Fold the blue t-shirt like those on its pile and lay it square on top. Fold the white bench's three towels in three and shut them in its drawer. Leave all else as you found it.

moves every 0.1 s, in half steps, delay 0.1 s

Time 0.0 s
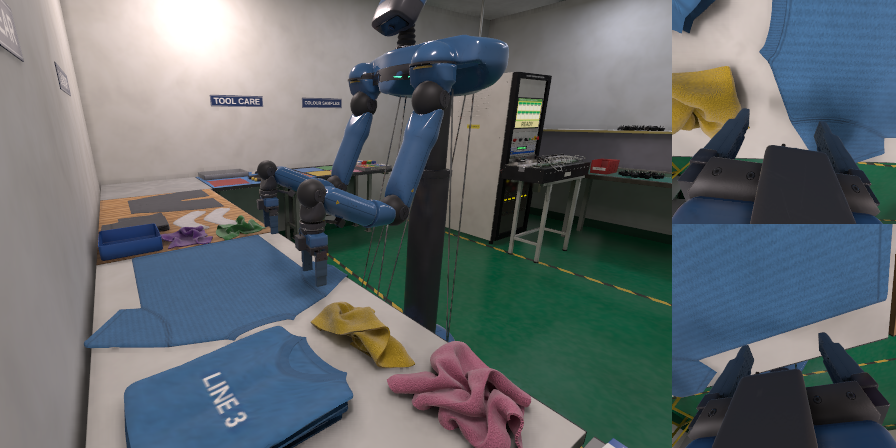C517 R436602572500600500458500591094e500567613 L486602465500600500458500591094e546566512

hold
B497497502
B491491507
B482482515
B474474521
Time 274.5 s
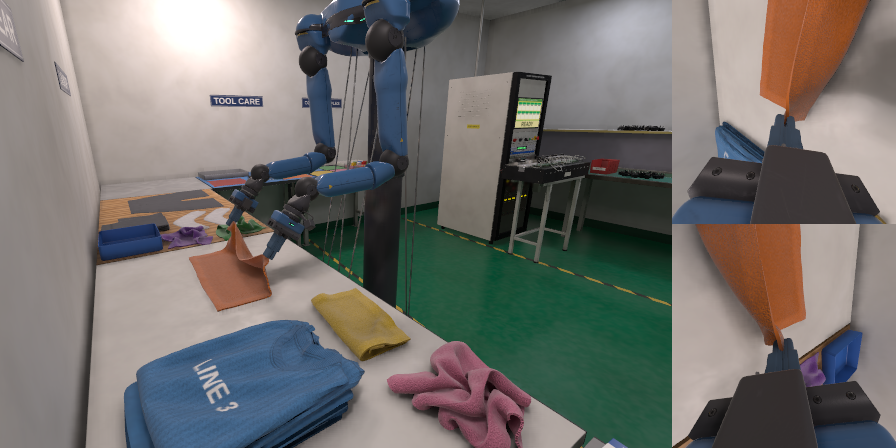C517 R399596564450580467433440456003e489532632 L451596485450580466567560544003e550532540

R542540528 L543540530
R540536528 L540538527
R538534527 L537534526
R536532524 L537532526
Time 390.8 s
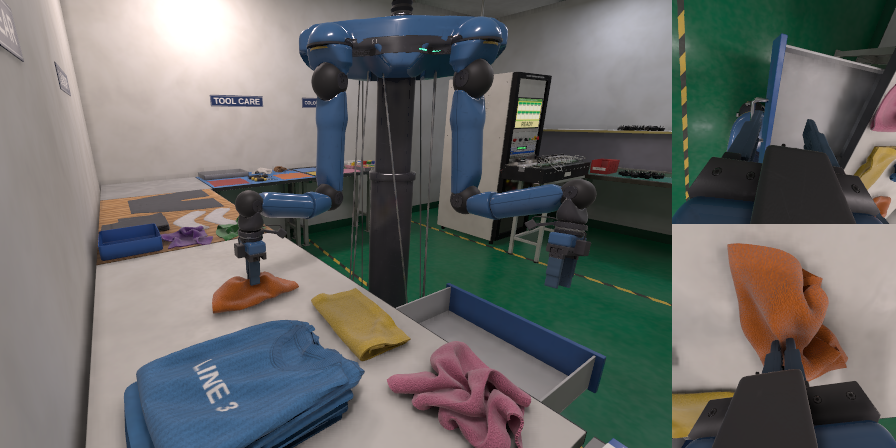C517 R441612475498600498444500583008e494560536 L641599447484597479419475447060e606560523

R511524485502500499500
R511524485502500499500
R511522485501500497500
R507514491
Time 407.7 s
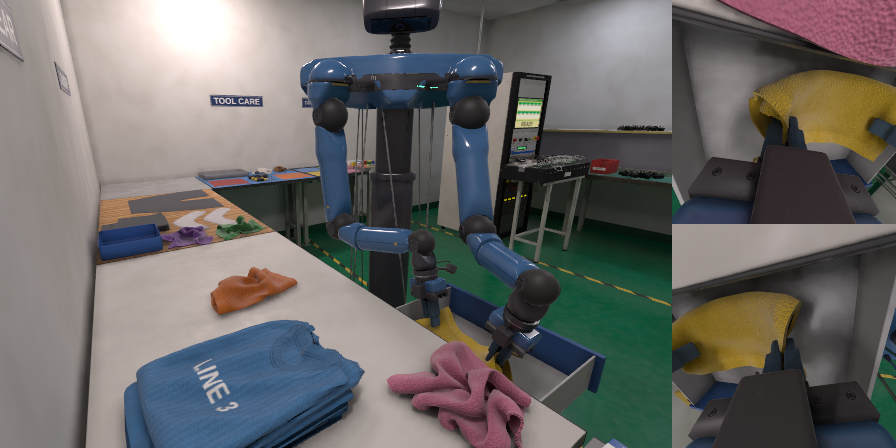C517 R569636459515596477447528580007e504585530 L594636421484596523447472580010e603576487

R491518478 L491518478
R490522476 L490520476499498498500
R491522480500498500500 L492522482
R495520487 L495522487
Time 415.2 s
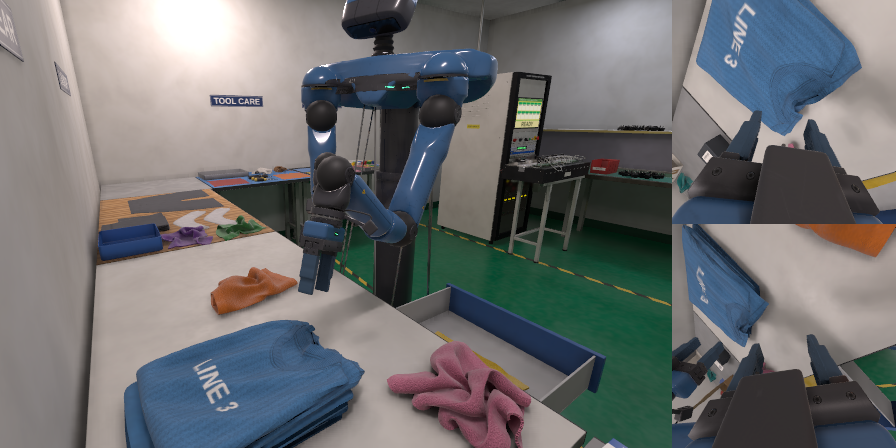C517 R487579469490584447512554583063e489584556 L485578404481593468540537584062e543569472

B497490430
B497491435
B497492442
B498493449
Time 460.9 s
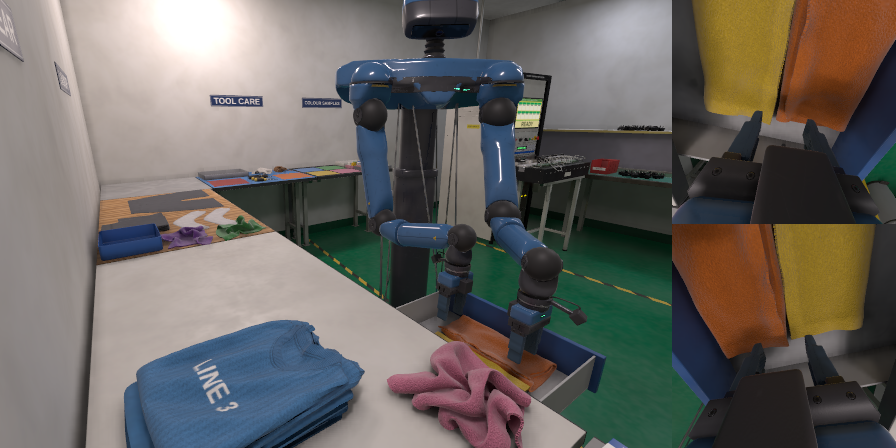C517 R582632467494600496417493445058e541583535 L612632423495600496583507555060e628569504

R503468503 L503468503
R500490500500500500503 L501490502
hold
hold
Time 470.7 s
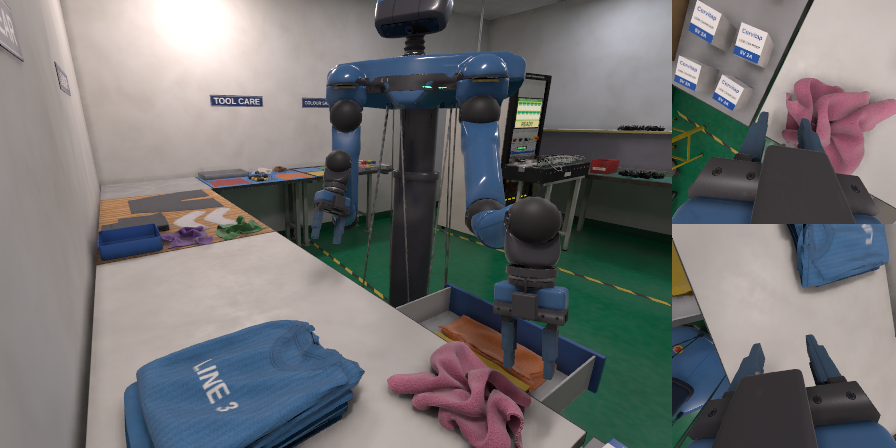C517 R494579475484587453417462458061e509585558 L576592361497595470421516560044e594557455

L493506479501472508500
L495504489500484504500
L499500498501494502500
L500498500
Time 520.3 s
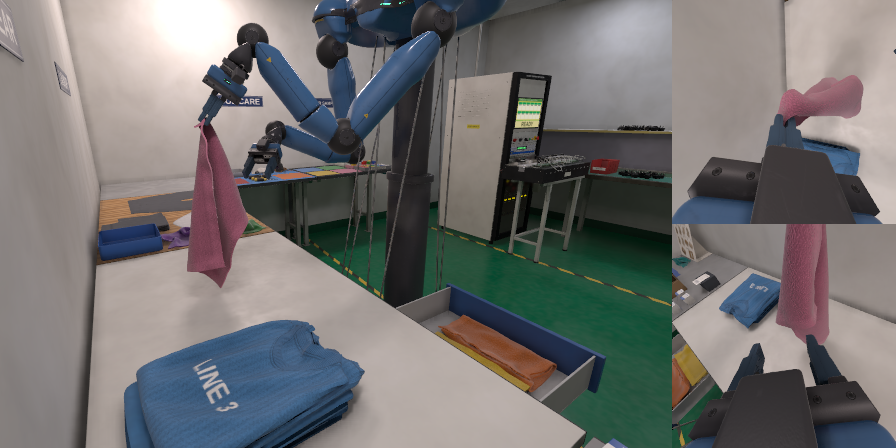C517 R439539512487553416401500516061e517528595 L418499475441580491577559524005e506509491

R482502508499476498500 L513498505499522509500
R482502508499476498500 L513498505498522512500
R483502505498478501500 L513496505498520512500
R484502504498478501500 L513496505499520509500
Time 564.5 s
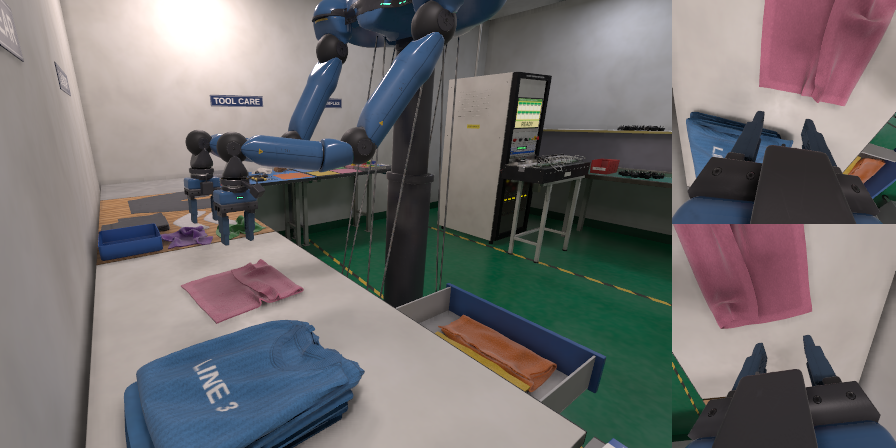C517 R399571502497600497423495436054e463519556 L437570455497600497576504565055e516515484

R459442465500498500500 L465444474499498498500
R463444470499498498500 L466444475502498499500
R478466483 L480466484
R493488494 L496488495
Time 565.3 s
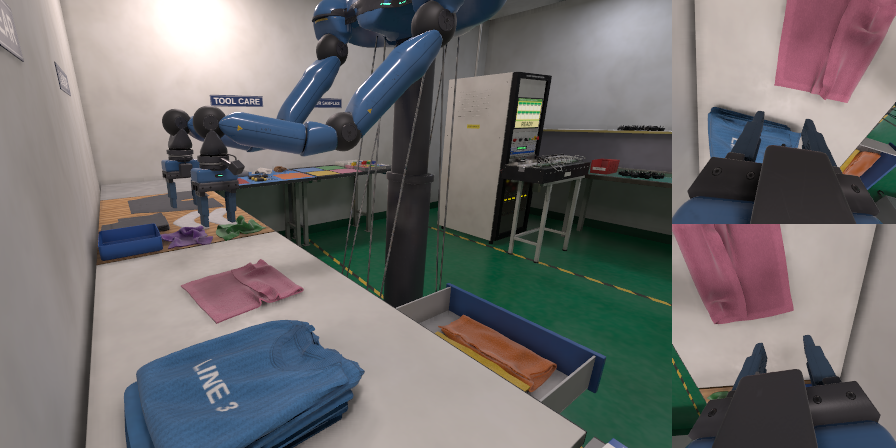C517 R390558495497600497424496435054e452509547 L430558450498600498575503566055e506505479

R500504500 L500504500
R500510500e500510500 L500510500e500510500
R500520500e499522498 L500520500e500522500
R500530500e499532498 L500530500e500532500
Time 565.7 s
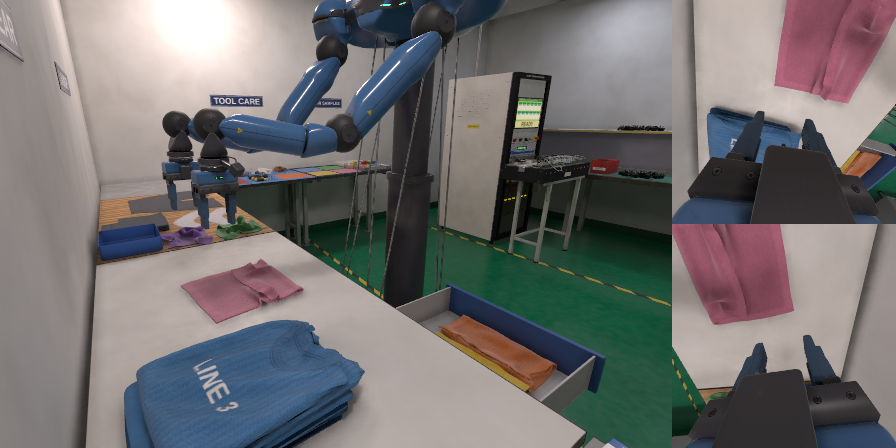C517 R390560495498600497424496435054e452510547 L430560450498600498575503566055e506506479

R500538500e500538500 L500538500e500538500
R500546500e500542500 L500546500e501542502
R500550500e500542500 L500552500e501542502
R500544500e500540500 L500546500e501542502
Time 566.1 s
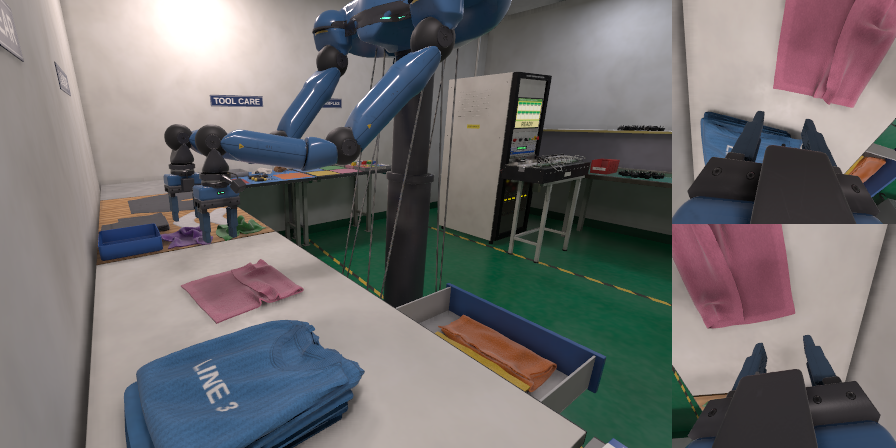C517 R390570495498600497424496435054e452518547 L429569450498600498575503566055e506514479

R501538502e500540500 L500538500e500540500
R501538502e500540500 L500536500e500540500
R501540502e500540500 L501538502e500542500
R500542500e500540500 L501540502e501542502
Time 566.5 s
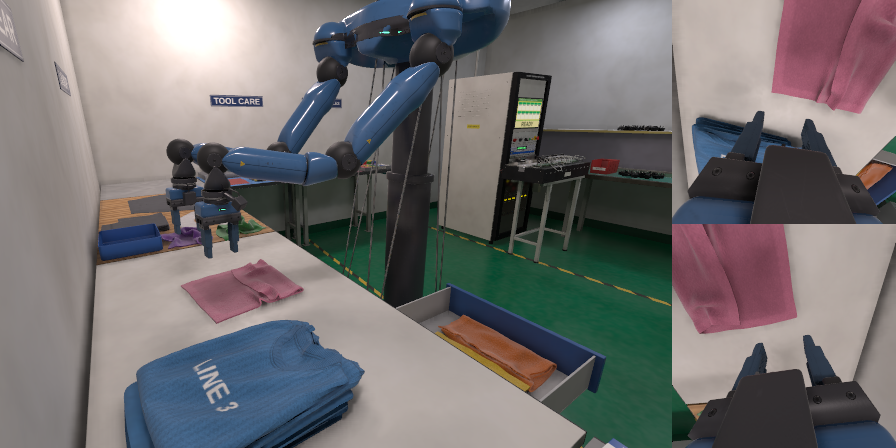C517 R390579495498600497424496435054e452527548 L429579450498600498575503566055e506523479

R500538500e500540500 L500538500e500542500
R502538499e500540500 L502540499e500542500
R502540499e500540500 L502540499e500540500
R500538500e500540500 L500538500e500540500
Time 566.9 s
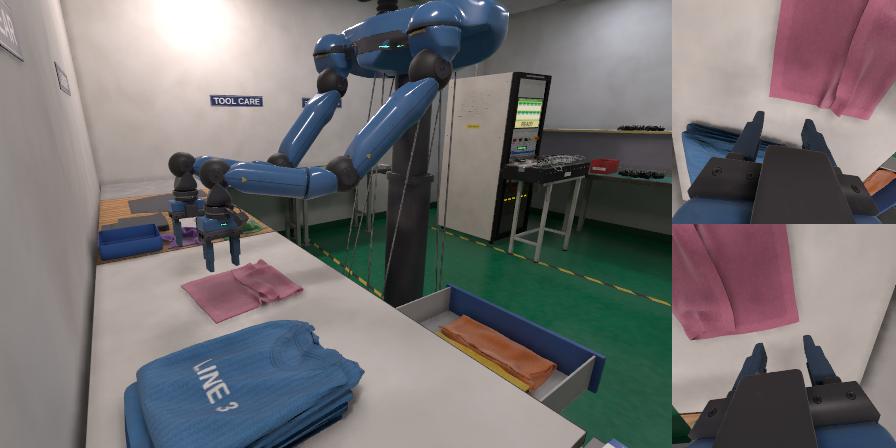C517 R390588495498600497424496435054e452537548 L430588450498600498575503566055e506533479

R501540502e500540500 L500540500e500540500
R501536502e500540500 L500536500e500540500
R500538500e500540500 L500538500e500540500
R500538500e499540498 L500538500e500542500
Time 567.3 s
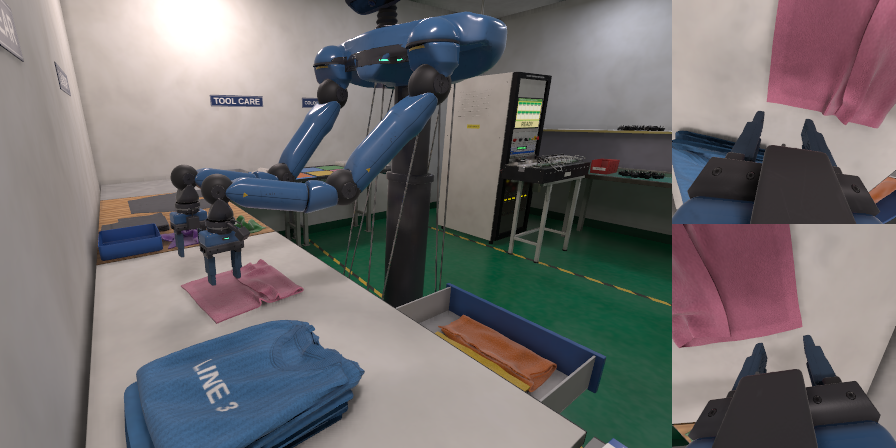C517 R390597495498600497424496435054e453546548 L429597450498600498575503566055e506542479

R500540500e500540500 L501540502e501542502
R500540500e500540500 L501540502e501540502
R500538500e500540500 L500538500e500540500
R500532500e499540498 L502532499e500540500
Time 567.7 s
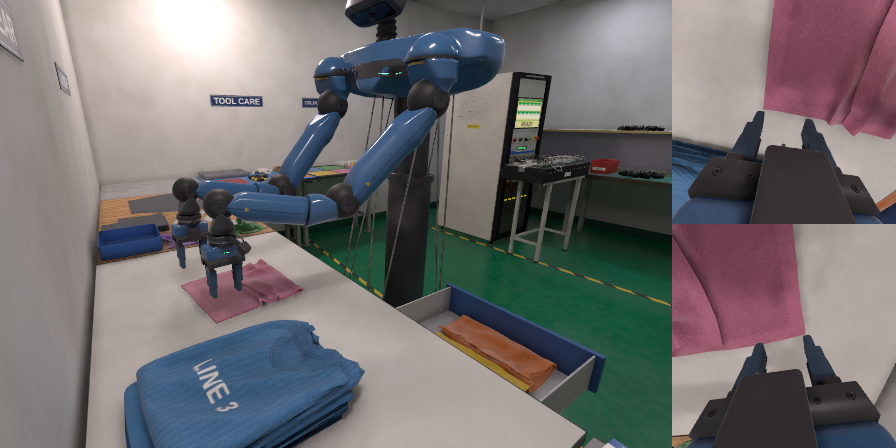C517 R390606495497600497424496435054e452555548 L429606450498600498575503566055e506551479

R500522500e499534498 L500522500e500536500
R500510500 L500512500
hold
R503500501
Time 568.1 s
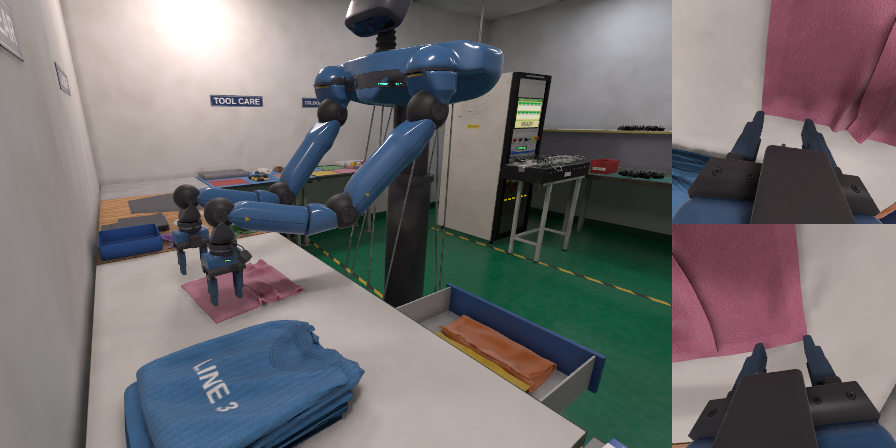C517 R390610495497600497424496435054e452562547 L429610450498600498575503566055e506558479

hold
hold
hold
R497520497502498499500 L497520499
R494538496504498498500 L497540497501498497500
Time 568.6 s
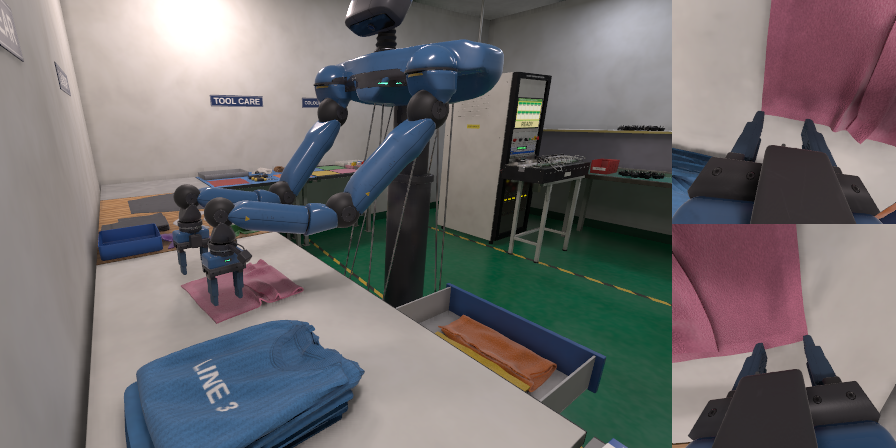C517 R390610495497600497424496435054e452561547 L429610450498600498575503566055e506557479

R494538496505500496500 L496540495503498497500
R497532497503500497500 L497532497
R499526498 L497524499502500499500
R500518500 L500518500
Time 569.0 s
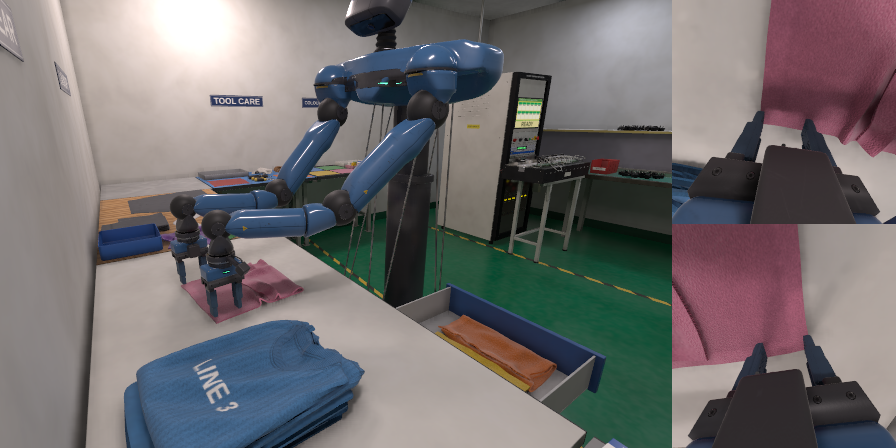C517 R389618494500600500425500434054e450559546 L429618449499600499575501567055e504555478

R500512500500500500500 L501512502
R500508500 L501508502
L501506502500500500497
R500506500
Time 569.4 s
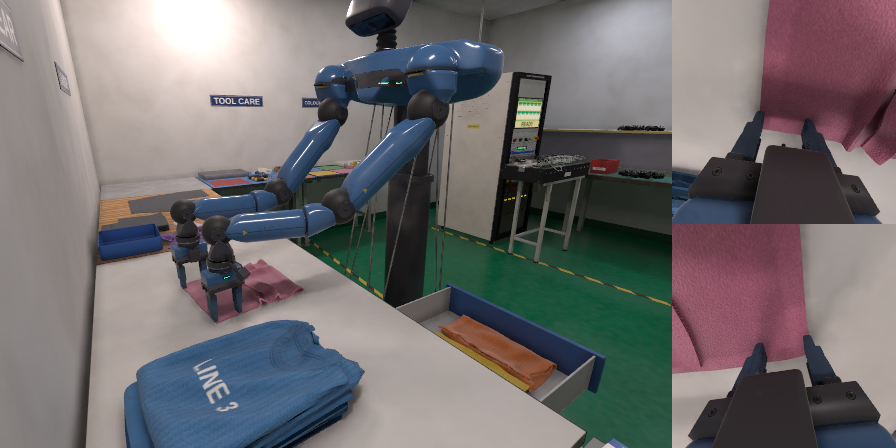C517 R389621494500600500425500434054e450558545 L428621449499600500575501567055e503554477

R500506500500500500491 L500506500500500500490
L500506500
hold
hold
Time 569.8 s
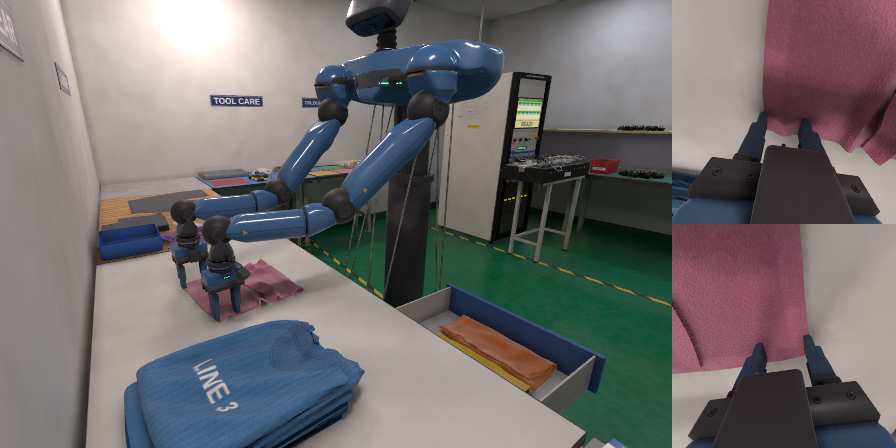C517 R389621494500600500425500434054e450558545 L428621449499600500575501567045e503554477

hold
hold
R501506502500500500494 L500506500499500498494
R503506503 L503506503
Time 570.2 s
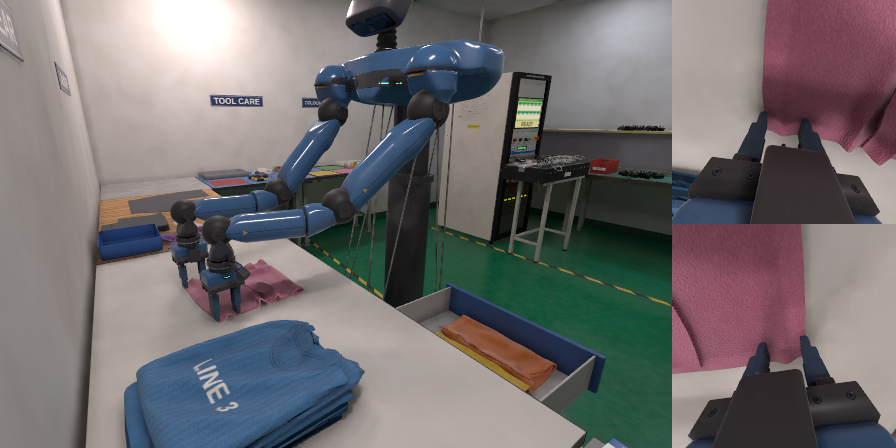C517 R389621494500600500425500434039e450558545 L428621449499600500575501567045e503554477

R506506504500500500493 L506506504500500500490
R507506506 L507506506
R507506506500500500494 L507506506500500500490
R508506508 L507506506500500500490
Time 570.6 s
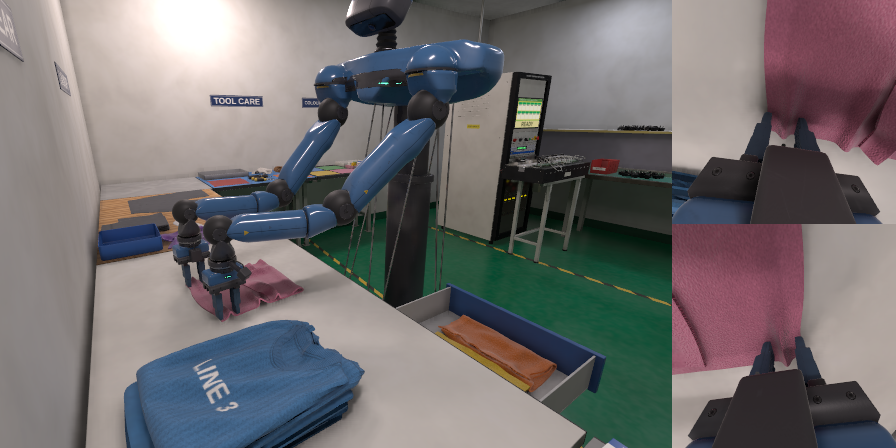C517 R390621495500600500425500434026e451559546 L429621450500600500575501567028e504555478

R508506508502500499493 L507506506500500500494
R508506508 L508506508
R507506506500500500493 L507506506501500497493
R507506506 L509506505
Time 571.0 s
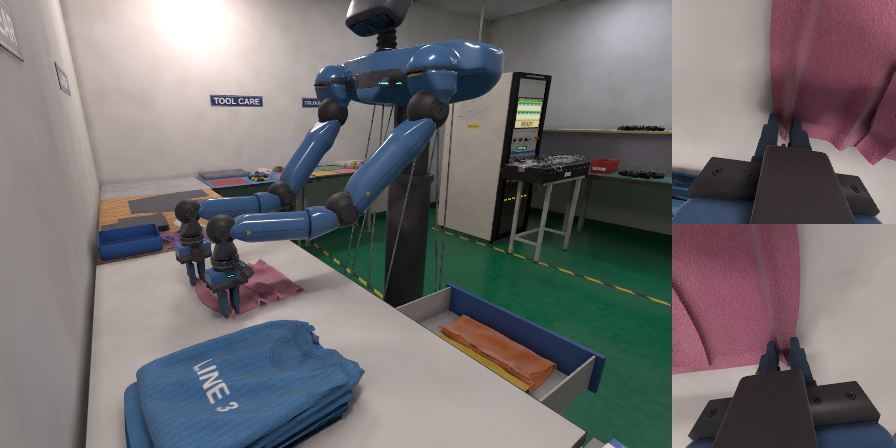C517 R391621496499600500425500434013e452561547 L430621451499600500575501567014e505557479

R507506506501500497494 L509506505500500500494
R508506508501500497494 L509506507500500500494
R508506508 L508506508
R510506509 L508506508
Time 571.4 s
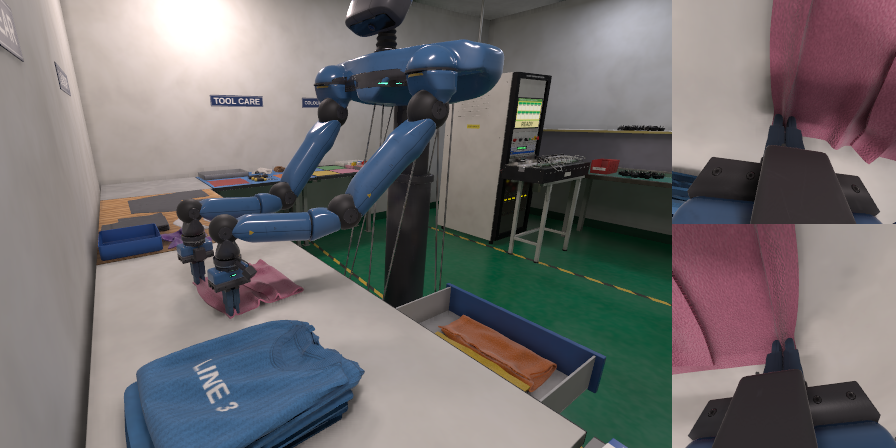C517 R392621497500600500425500434006e453562548 L432621452499600500575501567006e507559480

R510506509 L509506507
R507506506502500499490 L509506505
hold
hold
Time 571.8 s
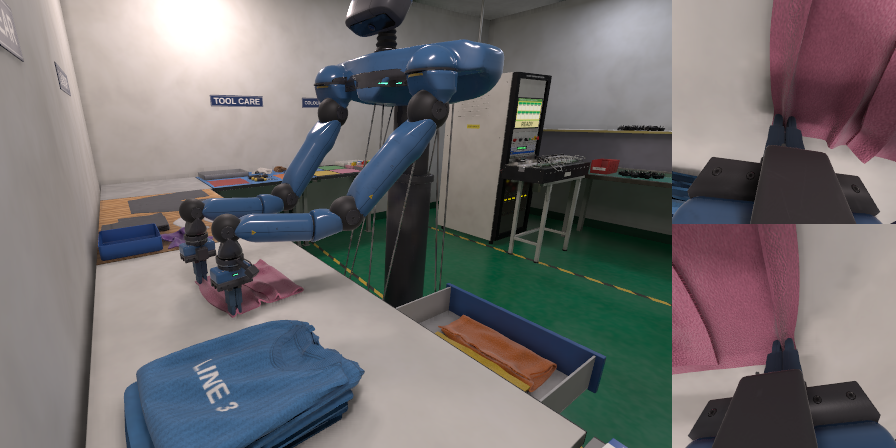C517 R393621498500600500425500434004e455564549 L433621453499600499575501567006e508560480

hold
R501498502 L501498502
R501490502 L500492500
R501490502500500500500 L497490497
R501492502 L493490494
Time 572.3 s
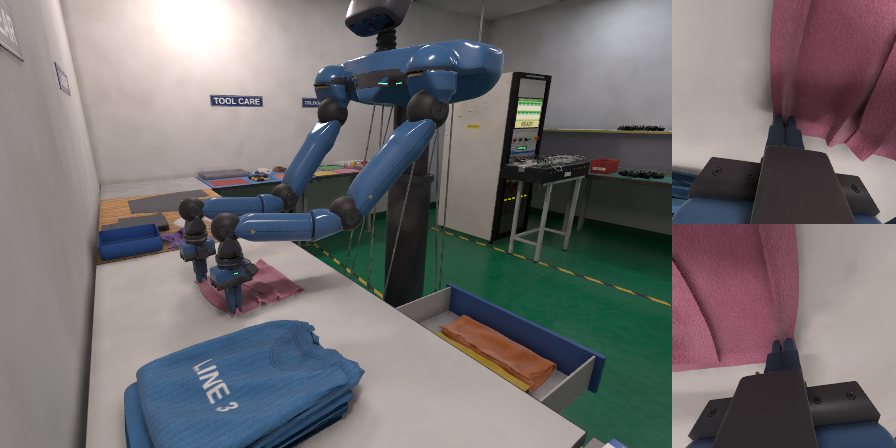C517 R393620498500600500425500434004e455564549 L433620453500600500575500567006e508560480

R500494500 L492492492
R499494498 L492496492
L491496489
R499498498 L490496487
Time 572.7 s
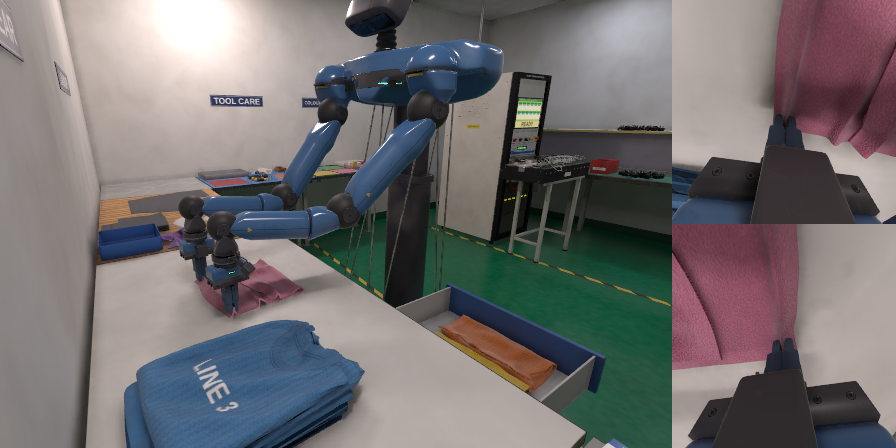C517 R393619498500600500425500434004e454564549 L431619451500600500575500567006e506558479

R497498499 L490498487
L488498488
R500498500 L492498492
hold
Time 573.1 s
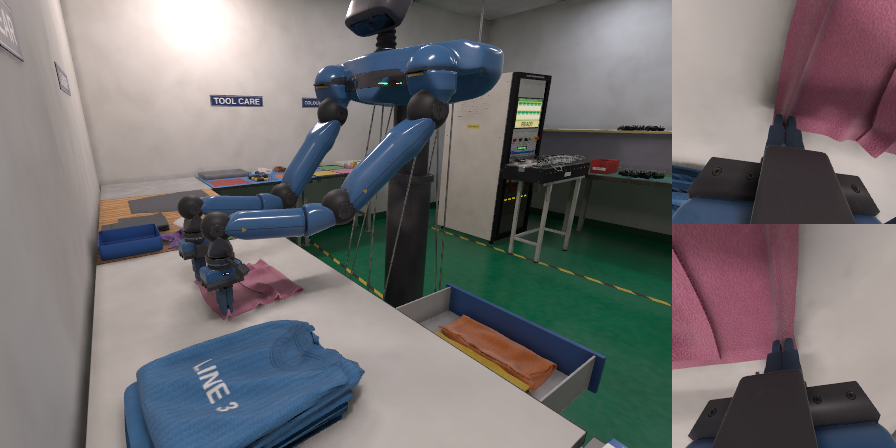C517 R393619498500600500425500434004e454563549 L428618448500600500575500567006e503555477

hold
R503480503495500504500 L506478504495500504500
R508460508491502510500 L509458507491500510500
R512456512490502513500 L514452512490500513500
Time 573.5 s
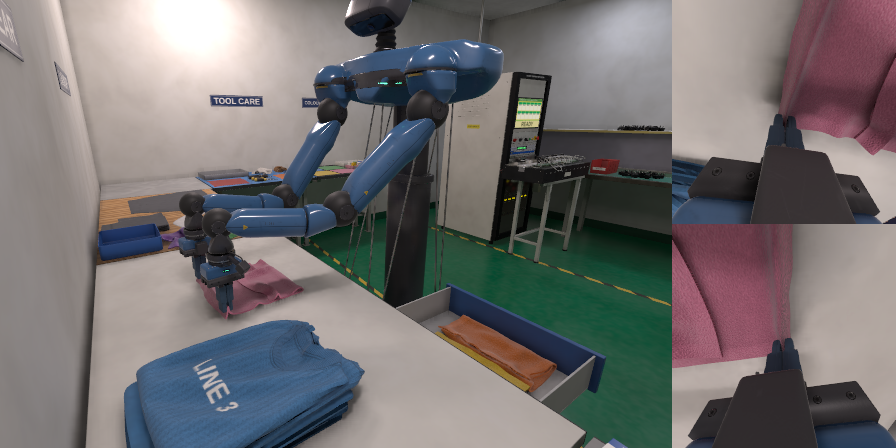C517 R393616498497600498425497434004e455564550 L429615449497600498575504567006e504556478

R517460515490500513500 L520454516488500512500
R520462517489500511500 L523458518488500512500
R521466519488500512500 L526462521488502512500
R525470524488500514500 L530468524488502514500
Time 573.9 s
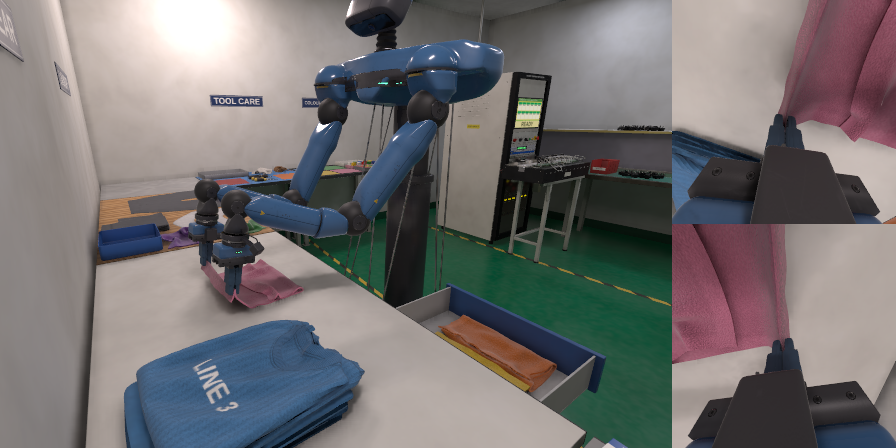C517 R397606501488599490426484435004e462570556 L433605452487599489574517565006e513565483

R531474526488502514500 L533474527488502514500
R534480529488502514500 L537480530489502511500
R535486531488500514500 L539484531489500511500
R535492531489500511500 L540490533489500511500
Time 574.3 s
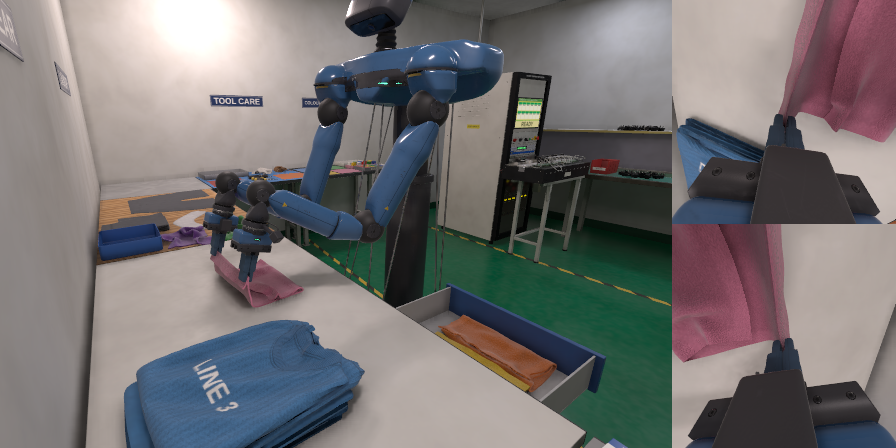C517 R404601507478596481428471438004e472577564 L441600458477596481572530562006e524572489

R535496531489500511500 L538496534489500511500
R534502529491500510500 L537502532491500510500
R534508529493502509500 L537508530494502507500
R531512528494502507500 L535514526494502507500
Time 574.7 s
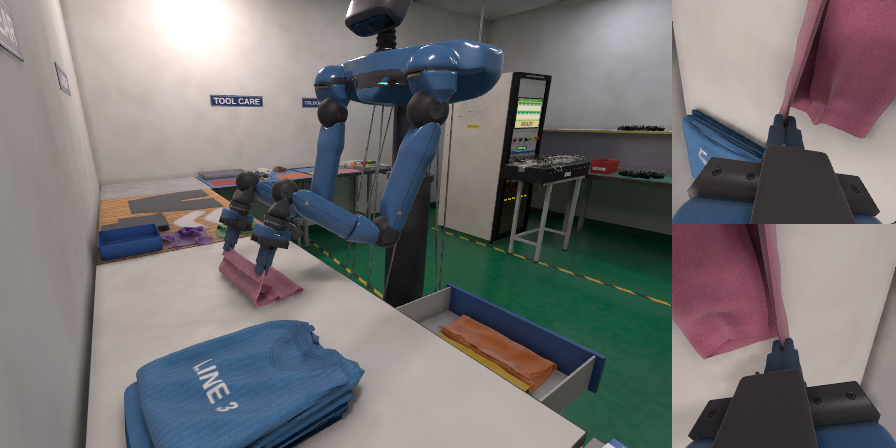C517 R412601514470592475430461440004e484581574 L450599466470592474570540560006e537578495

R528516525494502507500 L532518525494502507500
R526522521496502506500 L528522525495502504500
R524524520498502505500 L526526521497500503500
R520524517497500503500 L523528518497500503500
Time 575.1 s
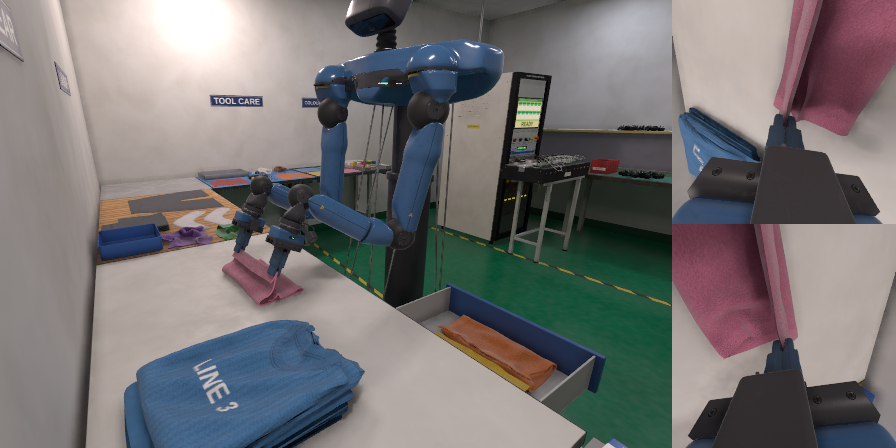C517 R419605519466590472431456442004e494583582 L457603471465589471569545557006e549582499

R517526515497500503500 L520528516497500503500
R514526512497500503500 L516528513
R511524511 L514526512
R508522509 L510524509
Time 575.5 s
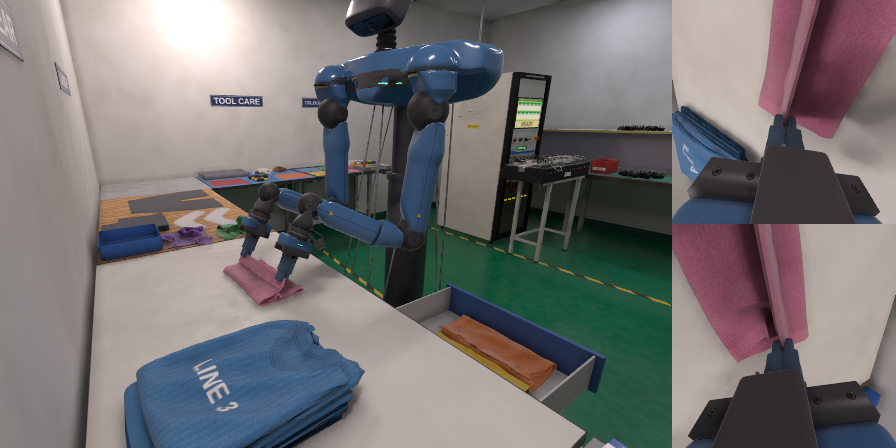C517 R422611522464588470432453443004e501583588 L461610475464588470568547557006e557583500

R507520506 L507522506
R504514505 L505516502
R503512503 L505512502
R503510501 L503510503
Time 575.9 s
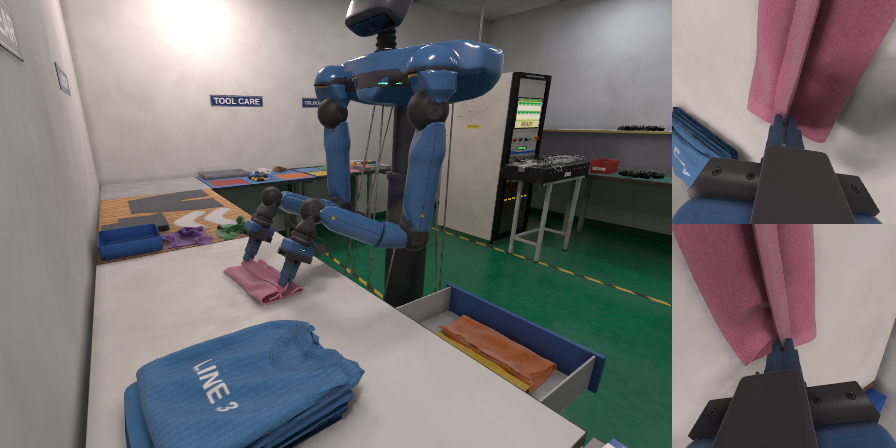C517 R424615524464588470432453443004e504583591 L462614476464588470568547557006e560583501

R501506502 L503508501
hold
L500502500
hold
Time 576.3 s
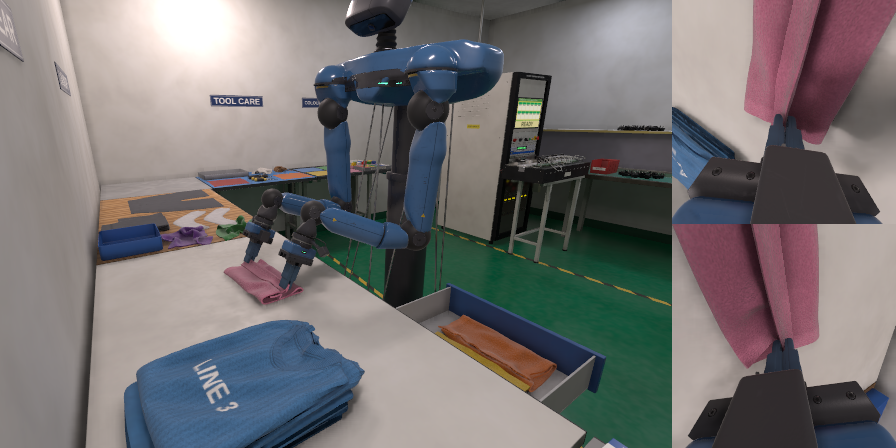C517 R424616524464588470432453443004e505583591 L463615476464588470568547557006e561583501

hold
R500500500500500500510 L500498500500500500507
R500500500500500500508
hold
hold
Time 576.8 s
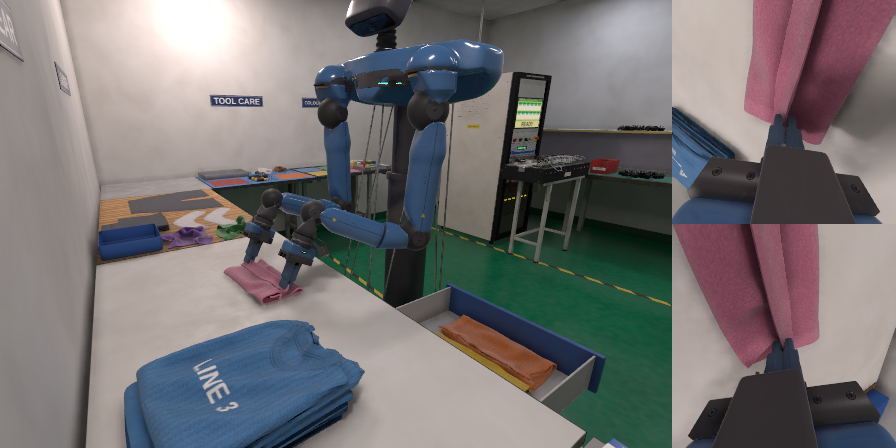C517 R424616524464589470432454443004e505583591 L463615476464588470568547557006e561583501

R500500500500500500510 L500500500499500498512
R501500502503500497500 L500500500502500495500
R501498502508500492524 L503498501508500492512
R503496501509500490500 L503496501509500492500
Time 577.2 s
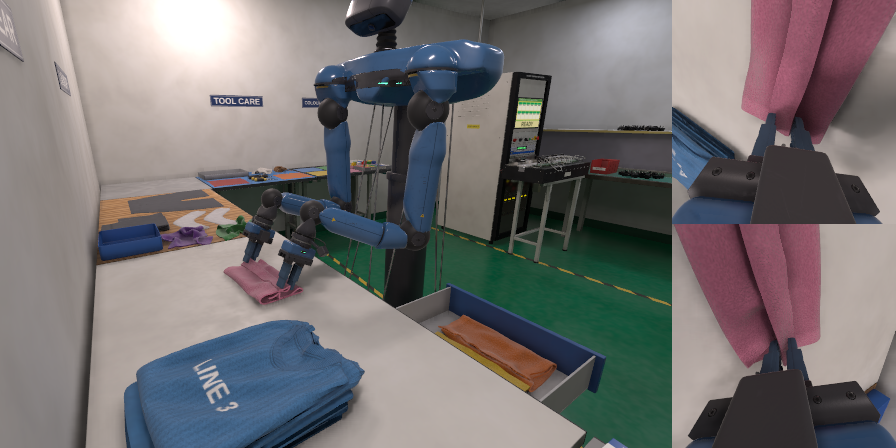C517 R424616524465589471432455443012e504583591 L463615476465589471569545557025e560583501

R503496501509500490530 L501494502509500490506
R503496501509500490500 L503494503509500490500
R503494503509500490507 L503494503507500491506
R503492503507500491500 L503494501507500491500
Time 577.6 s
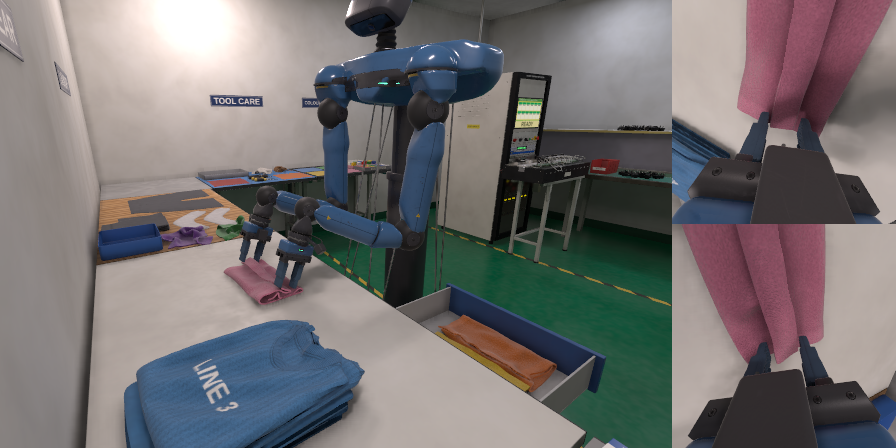C517 R425615524472593477428464440042e500583587 L463614477472593477571536560043e556583500

R501492502506500493500 L501494502507500491500
R500490500507500495500 L500490500506500493500
R499486498505500496500 L499486498505500496500
R497480497503500497500 L497478497503500497500
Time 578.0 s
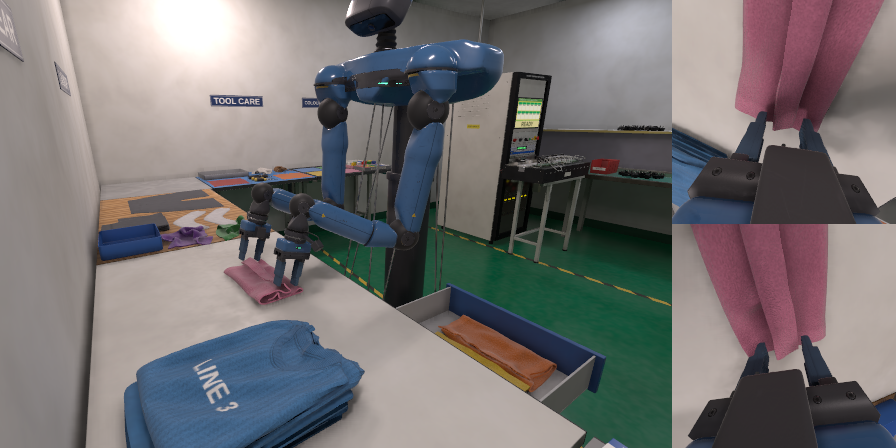C517 R425613525478596482427471438048e496583584 L464613477478596482574529561049e551582499

R497474497503500497500 L497474497503500497500
R496470495503500497500 L497470497503500497500
R494468496503500497500 L494470496
R497480497 L496480495
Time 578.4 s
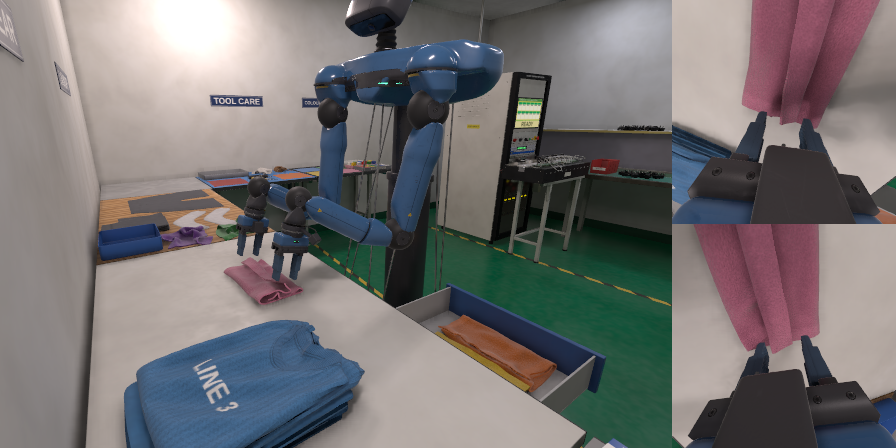C517 R424608524480597484426475438048e492583580 L463607476480597484574525562049e547581498

hold
hold
L501500502
hold
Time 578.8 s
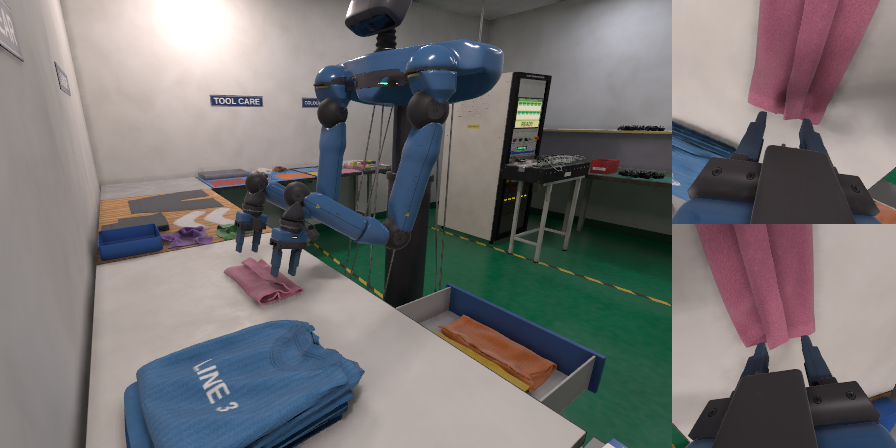C517 R424605523481597485426476438048e490582579 L462605476481597484574525562049e545581498

hold
hold
R500500500 L500500500
Re503488503 L500502500e503488501
R500500500e507478506 Le507478501
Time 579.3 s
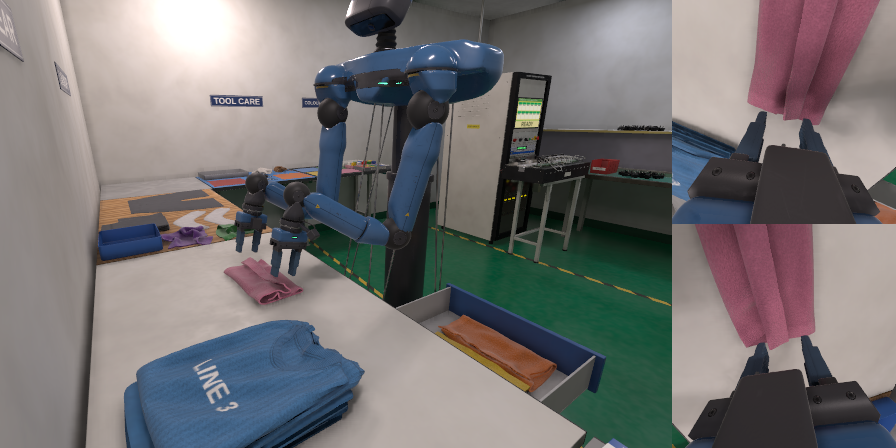C517 R424606523481597485426476438048e490582579 L462605476481597484574525562049e545581498

Re508474508 Le509474501
Re510472509 Le510472502
R500502500e510466509 Le510468502
Re510462509 Le511464500
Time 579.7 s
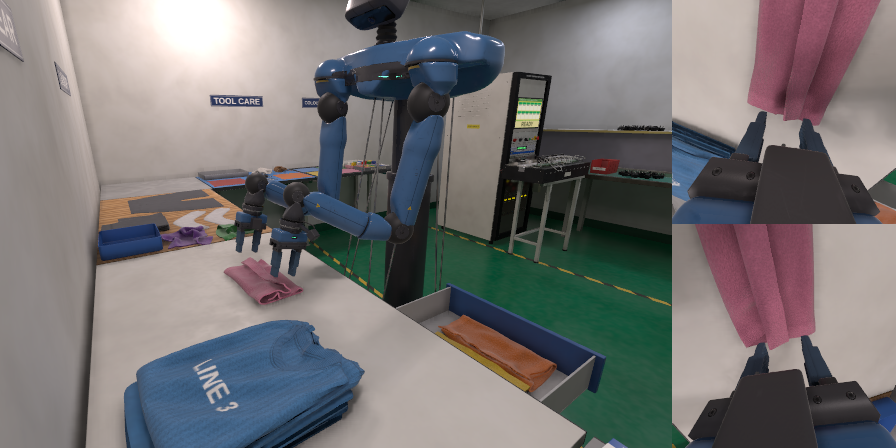C517 R424606523481597485426476438048e492577580 L462605476481597484574525562049e547576498

Re510462509 Le510462502
Re509460507 Le509462501
Re508460508 Le509462501
R500498500e507460506 Le507460501
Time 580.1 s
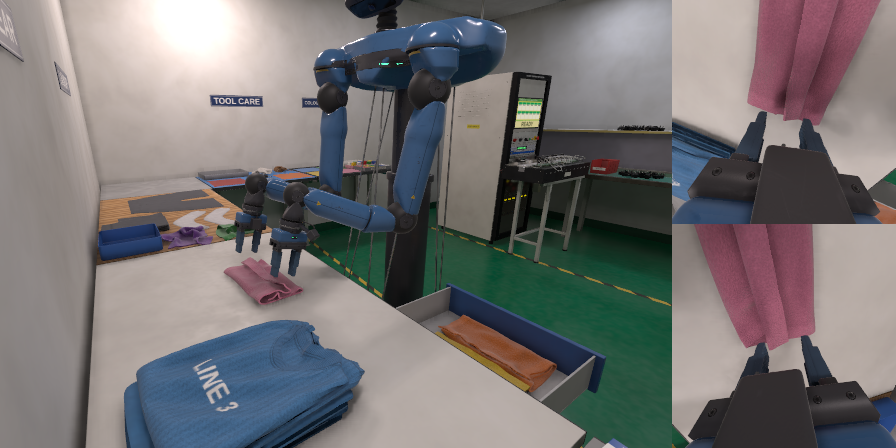C517 R424606523481597485426476438048e494568582 L462605476481597484574525562049e550567498

Re506462504 L500500500502500499500e504464500
Re504466505 L500498500e503466501
Re503470503 Le504472500
Re503476503 Le504476500
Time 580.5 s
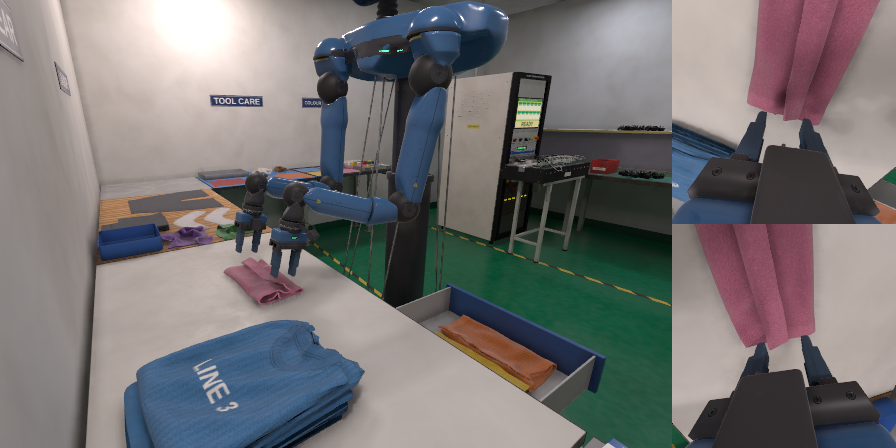C517 R423606523481597485426476438048e495560583 L462605476481597485574524562049e551559499

R500498500e503482501 Le503482501
Re501488502
hold
hold
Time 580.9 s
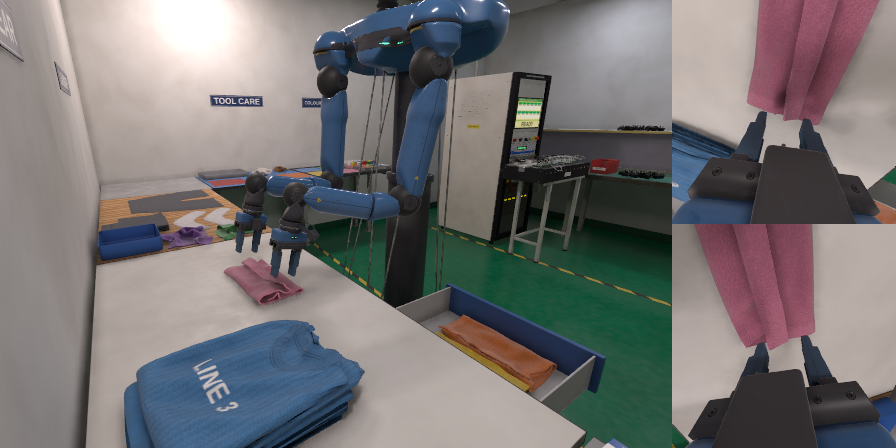C517 R424606523481597485426476438048e495556583 L462605476481597485574524562049e552555499

R490500487509500490491 L482500494507500491491
R479502472516500480482 L467502488516502480482
R475504467518500477500 L461506484518502477500
R477508471520502474474 L465510484520500476473
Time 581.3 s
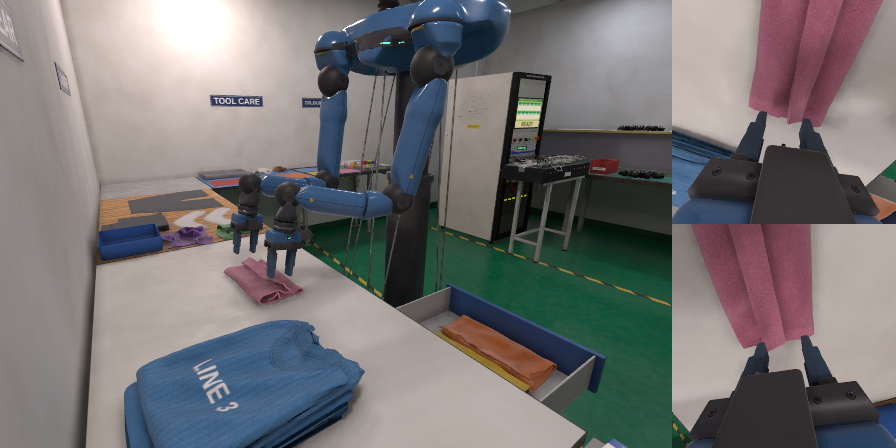C517 R422606521488599491424485436048e489555578 L459605475488599490576515563049e543553497

R482510477520502476500 L472510490520500476500
R489510483518500477485 L480510493518502477492
R493510488518500477500 L487512495518502477500
R495512493517500480500 L492514497517502480500
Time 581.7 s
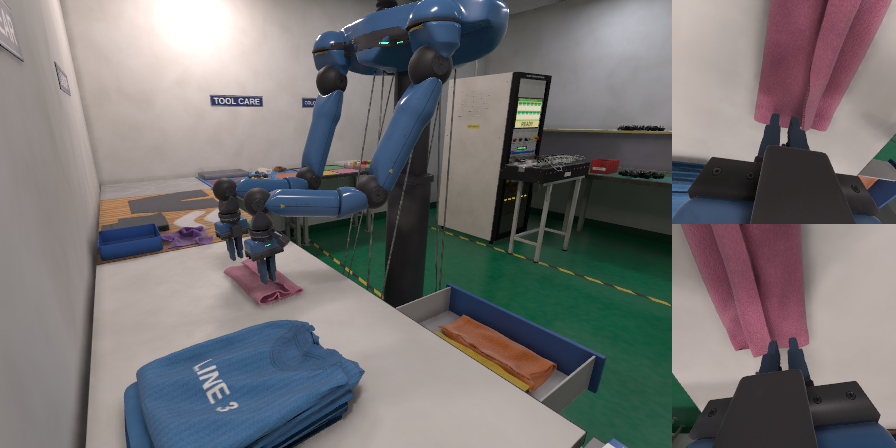C517 R417609515507600506423509436013e474550564 L452608472507600505577491563014e525546490

R497520497510500487500 L496520500510500487500
R499526498 L498526501503500497500
R500528500 L500528500
R503526501 L502526499
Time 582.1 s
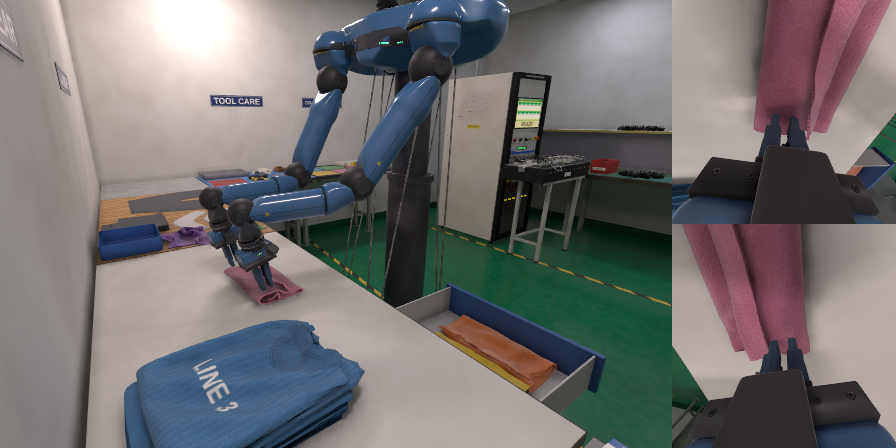C517 R416613514518597514425523438013e466546558 L451613472518598514576478561014e516540486

R501524502 L503522501
R500518500 L500518500
R500510500 L500510500
L500504500
